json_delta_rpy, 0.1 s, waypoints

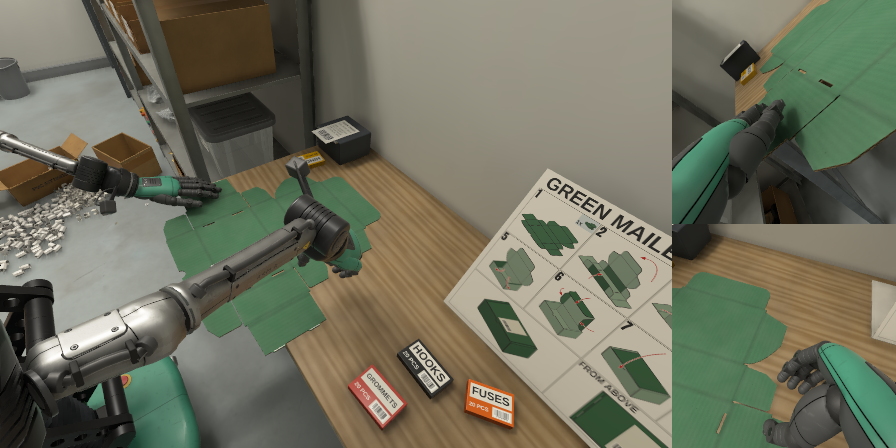R 603 -224 897, -26 43 -86, 95 -7 -32, 45, tips 15 17 124, 21 77 126, 4 76 126, -12 77 122, -28 79 109. L 442 181 767, 21 -2 -98, -97 15 -21, 30, tips 55 -104 74, 27 -143 97, 4 -154 101, -17 -144 98, -40 -123 85. Base. Camera 406 -568 1394, 39 58 -72, 83 -56 1

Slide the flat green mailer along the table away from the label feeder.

{"right": {"position": {"x": 19.3, "y": 3.5, "z": 2.6}, "rotation": {"roll": 4.5, "pitch": 3.8, "yaw": -6.9}, "grip": 0.48, "thumb": {"thumb_x": 0.1, "thumb_y": -0.2, "thumb_z": 0.0}, "index": {"index_x": 0.5, "index_y": 0.3, "index_z": -0.2}, "middle": {"middle_x": 0.0, "middle_y": 0.1, "middle_z": 0.0}, "ring": {"ring_x": 0.0, "ring_y": 0.4, "ring_z": 0.0}, "little": {"little_x": 0.1, "little_y": 0.3, "little_z": 0.0}}, "left": {"position": {"x": -3.7, "y": 1.8, "z": -10.5}, "rotation": {"roll": 0.5, "pitch": 4.4, "yaw": 0.9}, "grip": 0.16, "thumb": {"thumb_x": 0.0, "thumb_y": 0.0, "thumb_z": -0.1}, "index": {"index_x": 0.1, "index_y": 2.1, "index_z": 2.4}, "middle": {"middle_x": 0.1, "middle_y": 16.9, "middle_z": 15.3}, "ring": {"ring_x": 1.0, "ring_y": 0.0, "ring_z": 1.0}, "little": {"little_x": -0.1, "little_y": 0.1, "little_z": -0.3}}, "base": {"forward": -0.1, "left": 0.1, "turn_left": 0.0}}
